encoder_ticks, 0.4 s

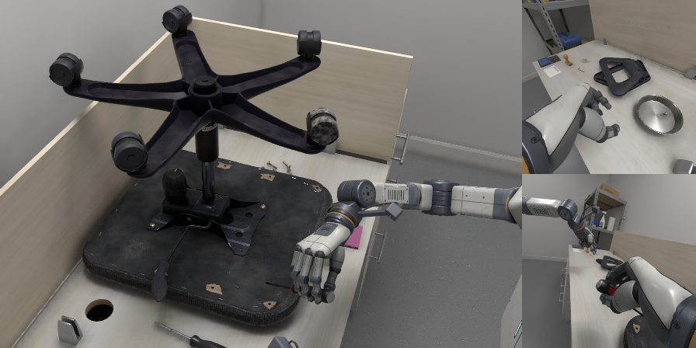R joints 52 31 -45 100 96 -50 -9, 441 63 168, -13 65 -75, 50 70 51, 15, tips 15 31 124, 22 61 125, 4 62 125, -12 62 121, -28 59 109. L joints 69 82 -61 111 49 -74 108, 500 392 164, 48 -22 -85, -42 -91 0, 20, tips 15 -22 124, 15 -72 125, 7 -43 74, -10 -40 66, -21 -39 59. Torso joints 443. Camera 344 779 1033, 23 -74 -63, -95 -32 3
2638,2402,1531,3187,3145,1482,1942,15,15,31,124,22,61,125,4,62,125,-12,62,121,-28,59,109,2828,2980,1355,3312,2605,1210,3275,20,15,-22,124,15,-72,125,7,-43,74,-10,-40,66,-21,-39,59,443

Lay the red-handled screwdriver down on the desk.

2714,2317,1457,3118,3118,1386,1841,0,17,55,115,21,48,120,5,56,122,-12,58,119,-28,59,109,2828,2981,1355,3312,2605,1210,3275,20,15,-22,124,15,-71,125,7,-44,74,-10,-40,65,-21,-39,59,443
